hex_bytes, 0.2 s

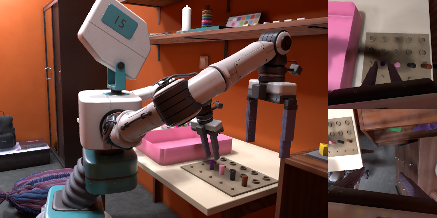R 271 216 721, 0 100 0, 30 0 -95, 128. L 209 392 1142, 25 94 23, 68 0 -74, 34. Base. Camera 463, 0 17 98, 100 -2 0

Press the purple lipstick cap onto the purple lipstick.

8008008008008008000007F880180F800800800BB1800800800
